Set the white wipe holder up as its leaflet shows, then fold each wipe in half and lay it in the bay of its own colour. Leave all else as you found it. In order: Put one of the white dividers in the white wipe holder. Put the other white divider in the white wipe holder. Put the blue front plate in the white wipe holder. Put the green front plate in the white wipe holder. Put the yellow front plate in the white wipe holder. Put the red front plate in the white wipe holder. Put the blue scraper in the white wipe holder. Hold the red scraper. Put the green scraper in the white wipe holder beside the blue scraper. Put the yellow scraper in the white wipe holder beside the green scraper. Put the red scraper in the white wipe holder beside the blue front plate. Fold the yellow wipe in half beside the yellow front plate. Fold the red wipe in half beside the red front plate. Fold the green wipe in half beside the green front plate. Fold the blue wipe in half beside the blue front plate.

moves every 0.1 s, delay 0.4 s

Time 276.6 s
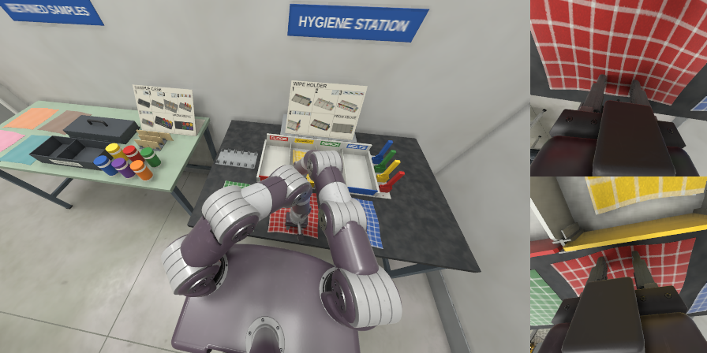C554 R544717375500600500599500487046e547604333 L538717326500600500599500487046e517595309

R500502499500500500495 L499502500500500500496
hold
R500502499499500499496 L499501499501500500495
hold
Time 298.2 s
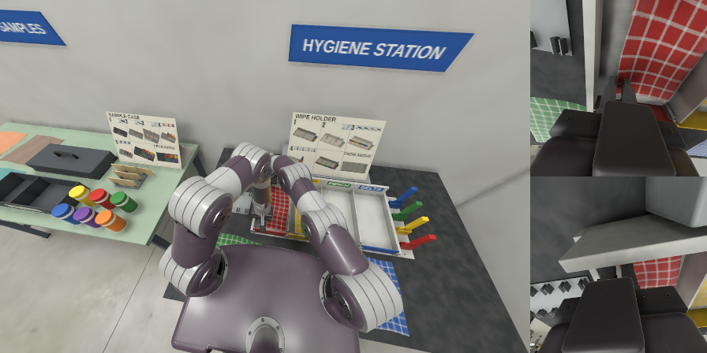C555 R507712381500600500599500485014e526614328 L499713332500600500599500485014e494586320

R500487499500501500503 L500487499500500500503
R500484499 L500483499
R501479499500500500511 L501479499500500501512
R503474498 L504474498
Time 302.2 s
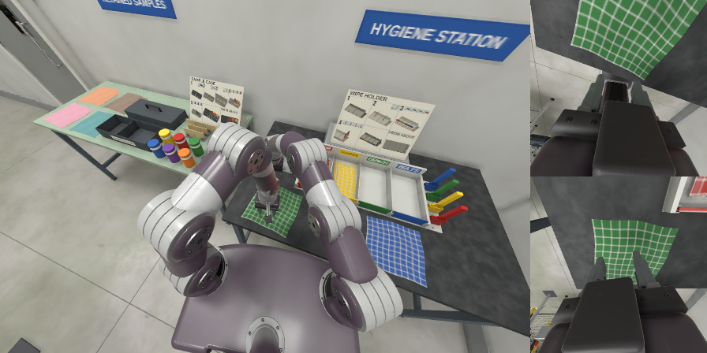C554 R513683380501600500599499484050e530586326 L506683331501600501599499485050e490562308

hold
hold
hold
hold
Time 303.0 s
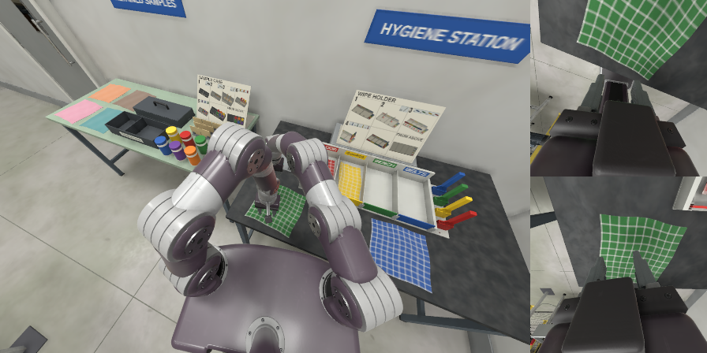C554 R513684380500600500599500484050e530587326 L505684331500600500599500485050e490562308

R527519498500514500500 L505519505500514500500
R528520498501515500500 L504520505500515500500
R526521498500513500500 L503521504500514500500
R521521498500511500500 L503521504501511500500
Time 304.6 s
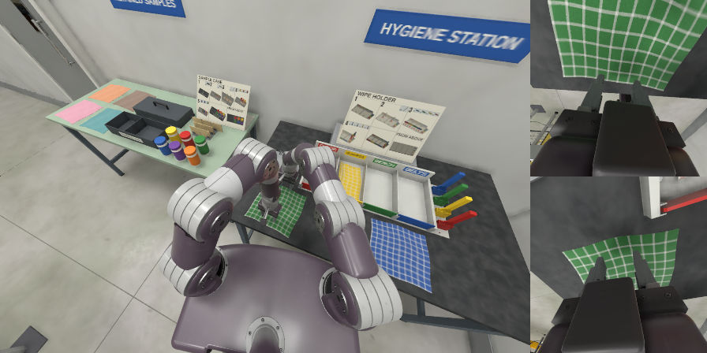C554 R532705379500600500588500452050e540598331 L507705335500600500588500452050e497580318

R500516499 L499516499
R500511499 L500511499
R500507499 L500507499
R500504499 L500505499
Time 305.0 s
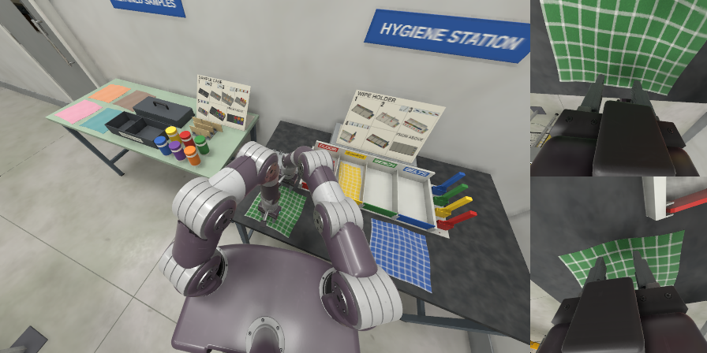C554 R531710379500600500587500451050e540602331 L507711335500600500587500452050e498584319

R500502499
hold
hold
hold
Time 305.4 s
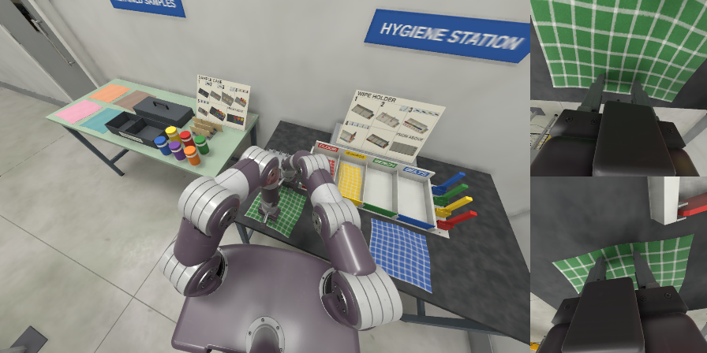C555 R531715379500600500587500452050e540607331 L507715335500600500587500452050e499590320

L500500499
R500501499 L500501499
R500502499 L500501499
R500502499 L500502499
R500502499 L500502499
L500502499
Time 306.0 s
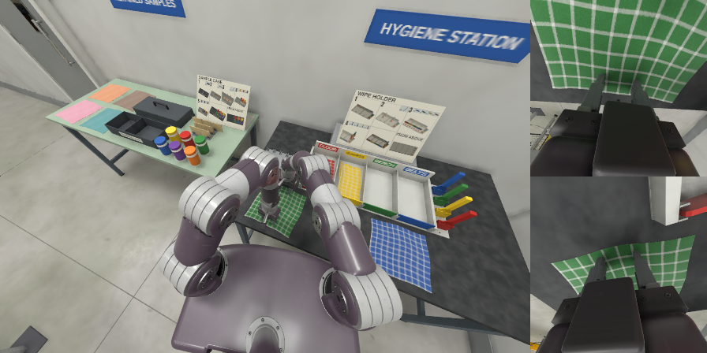C554 R531716379500600500587500452050e540608331 L507716335500600500588500452050e499590321

L500501500
L500501500
L500502500
hold
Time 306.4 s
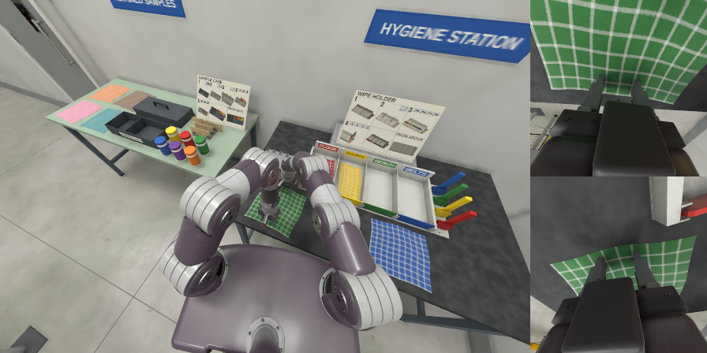C554 R531717379500600500587500452050e540609332 L507717335500600500588500452050e499591321

R500502499500500500495 L500501500500500500495
hold
hold
L499502500
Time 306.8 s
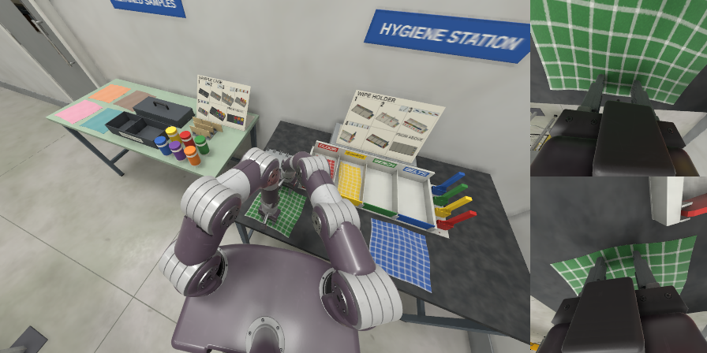C554 R532717379500600500587500452050e540609332 L507717335500600500587500452050e499592321

R500502499499500500496 L499502500501500500496
hold
hold
L499501500500500500500
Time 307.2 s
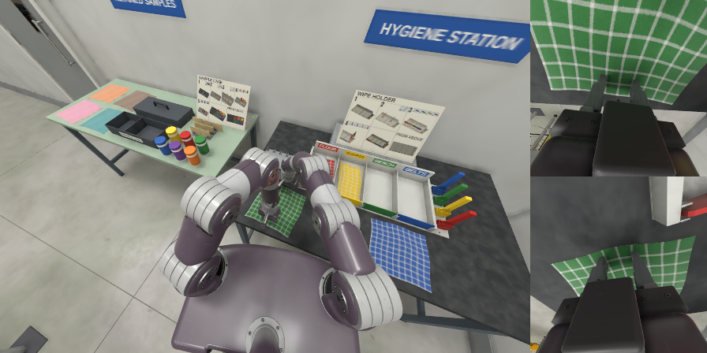C554 R532717379500600500587500452046e540609332 L507717335500600500587500452046e499592322

R500501499500500500495 L499501500500500500495
hold
R500502498 L500502499
hold
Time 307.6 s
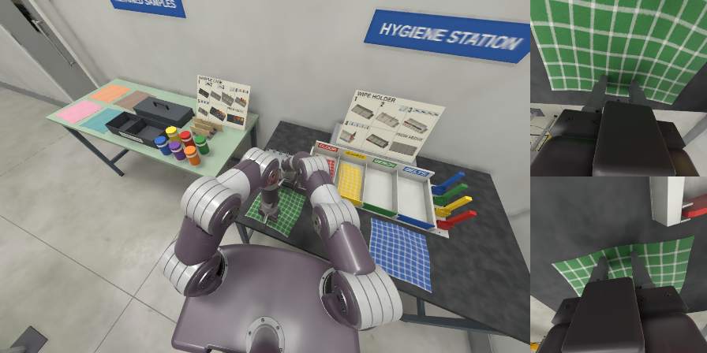C554 R531717379500600500588500452042e540609332 L507717336500600500587500451042e499592322

R500502499500500499495 L499501500500500500495
hold
L500502499
hold
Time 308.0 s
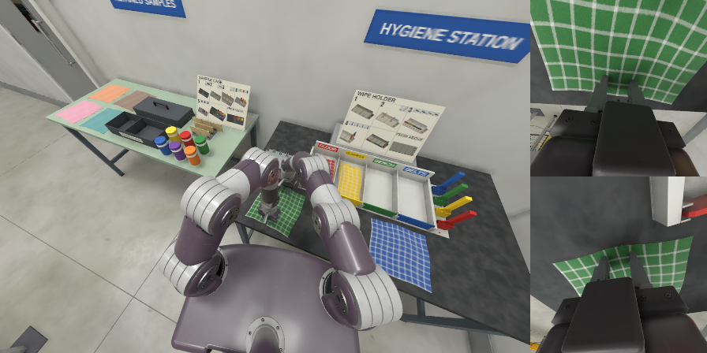C554 R531717379500600500588500452038e540609332 L507717335500600500587500452038e499592322

R501502498499500500496 L500502499501500500496
hold
R501502498 L499501499
hold
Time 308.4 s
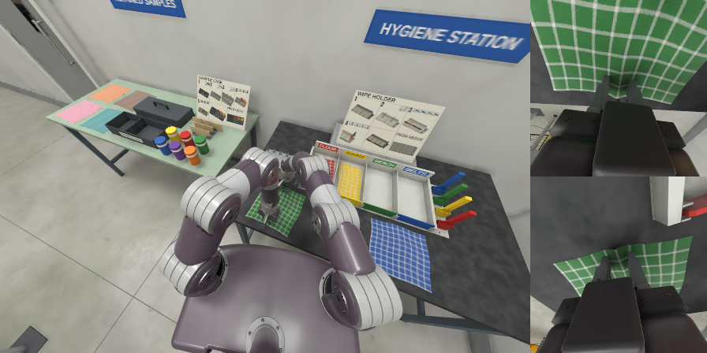C554 R531717379500600501588500452033e539609332 L507717336500600500587500452033e499592322

R501502498500500500495 L499502499500500500495
hold
hold
hold
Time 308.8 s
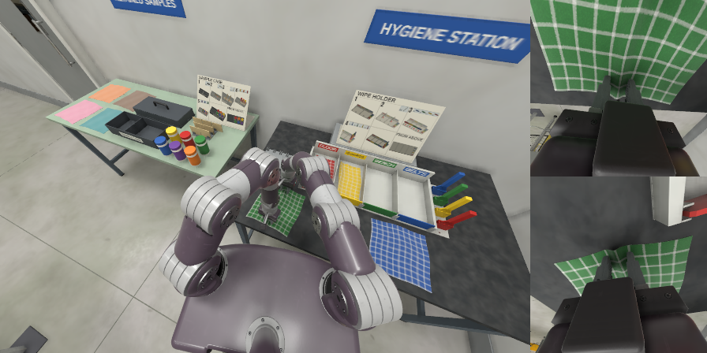C554 R531717379500600500588500452030e540609332 L507717335500600501588500452029e499592322

R500502498499500500496 L499501499500500500496
hold
L500502499
hold
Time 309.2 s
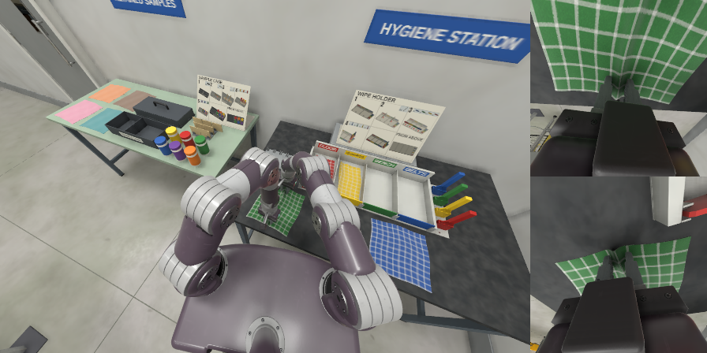C554 R531717379500600501588500452025e540609332 L507717335500600501588500452025e499592322

R501502498500500500495 L500502499500500500495
hold
L499501499
hold
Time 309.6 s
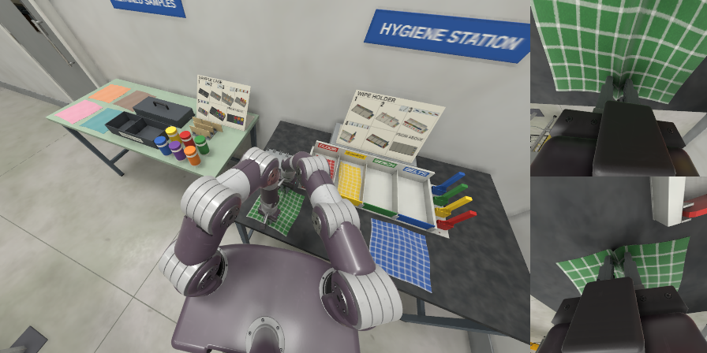C554 R531717379500600500588500452022e540609332 L507717335500600500588500452021e499592322

R500502498499500499495 L500502499500500500495
hold
hold
hold
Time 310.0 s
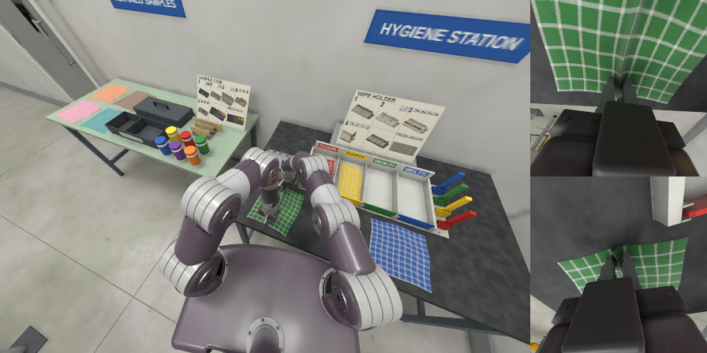C554 R531717379500600501588501452017e540609332 L507717335500600500588500452017e499592322

R501503498500500500497 L500502499500500500497
R501502498500500500505
R501502498499500500509
hold
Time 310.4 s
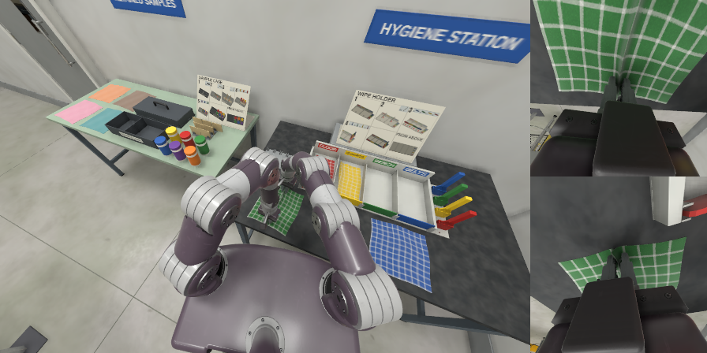C554 R531717379500600500588500452012e540609332 L507717336500600500588500452012e499592322

R500502498500500500497 L499501499501500500497
hold
L499502499500500500504
R501502498499500500504
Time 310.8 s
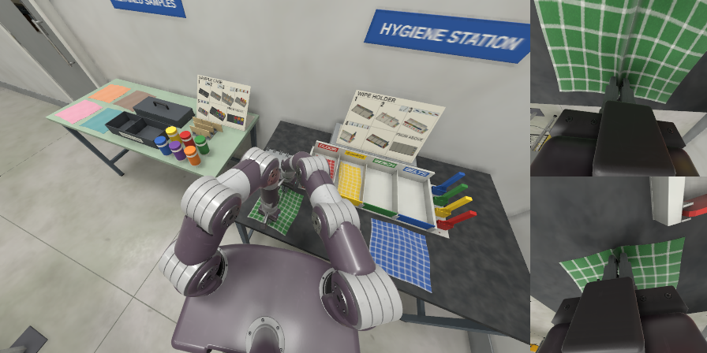C554 R531717379500600500588500452008e540609332 L507717336500600500588500452009e499592322

R501503498499500500495 L499502499500500500495
hold
R500502498
hold
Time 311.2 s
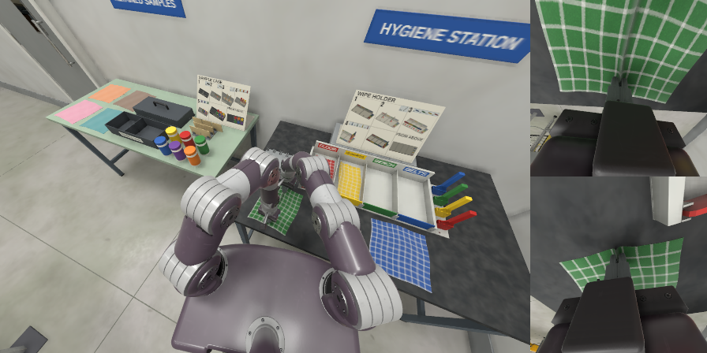C554 R531717379500600501588500452003e539609332 L507717336500600501588500452004e499592322

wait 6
R501501498 L499500499
R500500498 L499498499
R500497498 L500495499
R500494498 L500492499
R500491498 L500490499
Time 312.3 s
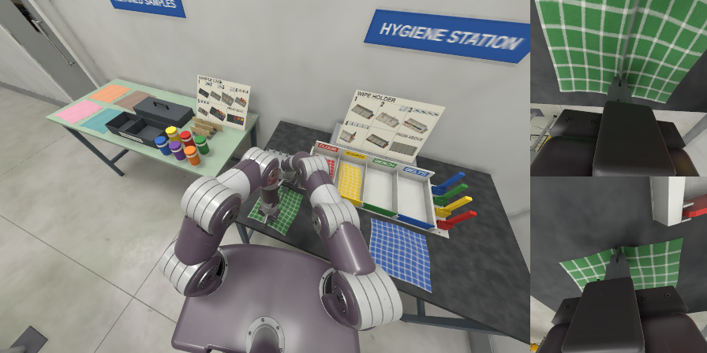C554 R531717379500600500588500452002e540609332 L507717336500600500588500452002e499592322

R500490498 L501489498
R501488499 L502487498500499500500
R501486499500499500500 L503485498
R501484499 L504483498499499501500
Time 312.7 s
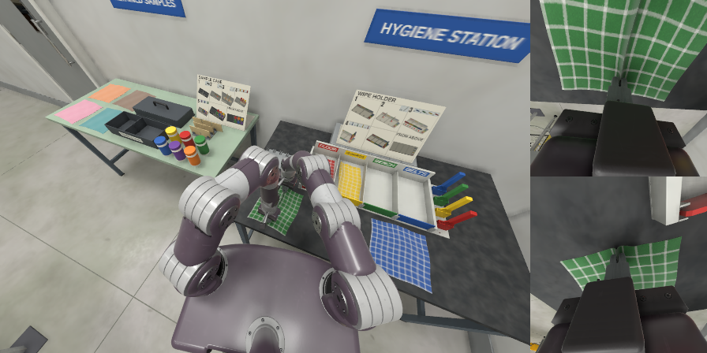C555 R531715379500600500588500452002e540608331 L507715335500600500587500452002e499590321

R502483499500498500500 L504482497499498501500
R502482499 L506480498500497500500
R503481499500498500500 L507479497500497500500
R504479499500497500500 L509478496500497500500
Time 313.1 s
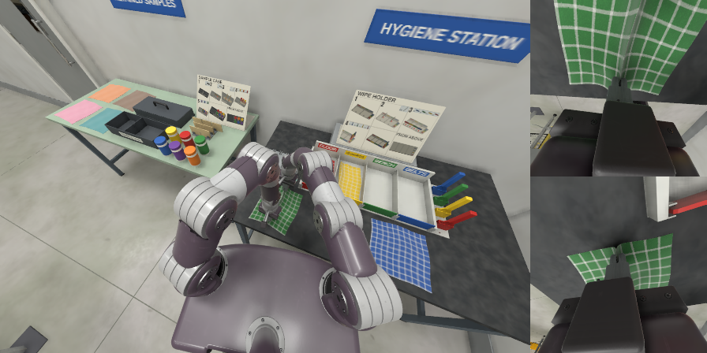C555 R532710379500600500588500452002e540603331 L508710335500600500588500452002e498585319

R504477499500496500500 L511477495500496500500
R505475498499496500500 L512476495500496500500
R505475498499496500500 L512476495499496500500
R505475499500495500500 L512477495499495500500
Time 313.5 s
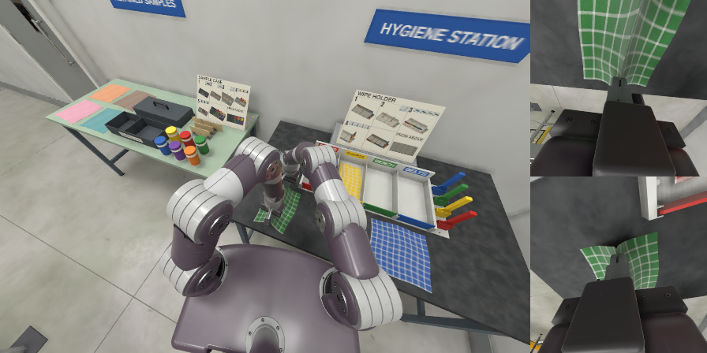C555 R532704379500600500589500454002e540597330 L510702334500600500590500455002e498578316

R506476499500495500500 L513477495500495500500
R506475499500495500500 L514478495500495500500
R506476498500494499500 L515478495500494500500
R507476498500494499500 L515479495500494500500
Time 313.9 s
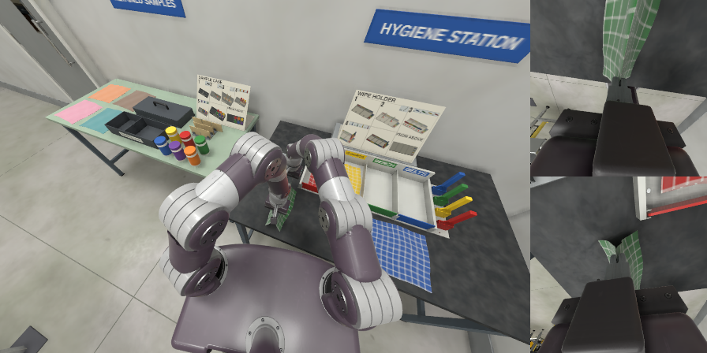C554 R535693378500600500592500460002e542588329 L516691333500600500592500461002e498570311

R507478498499494500500 L514480495500495500500
R506479499499495500500 L513482496499495500500
R505482499500495500500 L512484496499496500500
R504487498500496500500 L509488497500497500500
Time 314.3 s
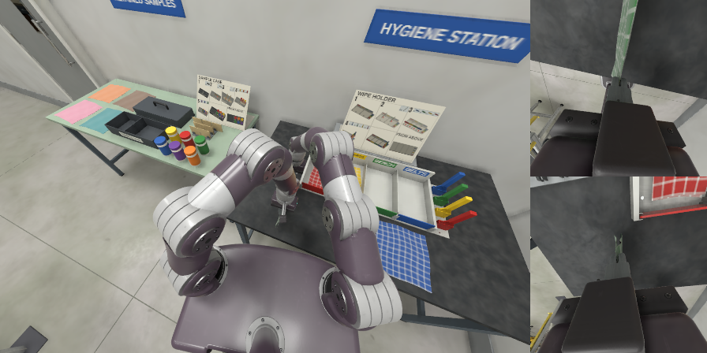C554 R537683378500600500595500468002e544580326 L522682331500600501595500469002e499564306

R502491498500497500500 L506492497500498500500
R501495499
L501498499500499500500
hold
